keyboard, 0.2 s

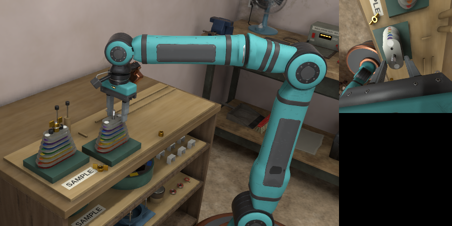R -105 632 1151, 0 100 0, -83 0 56, 48. Camera 772, 5 47 88, 99 -10 0

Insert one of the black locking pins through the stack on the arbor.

> a1 r17
